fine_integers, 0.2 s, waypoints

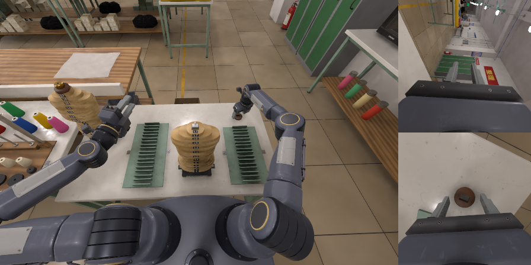R 696 -279 22, 14 7 -99, 45 -90 0, 74. L 476 246 365, 96 -29 0, 0 0 100, 31. Base. Camera 44 -2 788, 56 -2 -83, -3 -100 0
69638,-27937,2154,-30142,-7076,-2324,7391,47628,24636,36459,13301,9961,9900,3073,0,0,0

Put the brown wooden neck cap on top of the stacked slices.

69639,-27909,1169,-30137,-7079,-2324,7391,47649,24637,36451,13305,9962,9900,3073,-2,2,0
